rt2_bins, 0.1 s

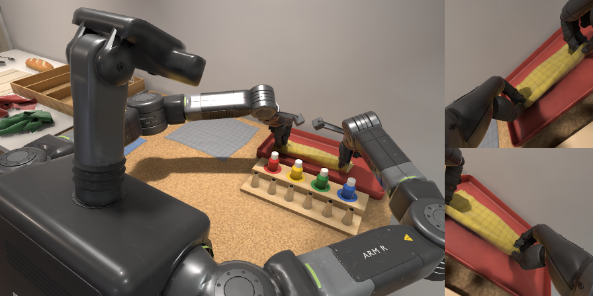R 717 -230 837, 8 1 -100, 99 10 8, 0, tips 20 42 123, 23 56 126, 5 46 125, -10 43 56, -22 42 51. L 704 -33 840, 7 0 -100, -99 11 -7, 0, tips 15 -41 123, 25 -51 126, 6 -54 124, -10 -43 56, -22 -41 51. Base. Camera -100 -305 1380, 71 43 -56, 54 -84 3

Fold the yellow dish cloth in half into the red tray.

0 126 128 127 128 128 128 255 128 128 128 128 128 128 128 128 128 128 128 128 128 128 128 126 128 127 128 128 128 255 128 128 128 128 128 128 128 128 128 128 128 128 128 128 128 128 128 128
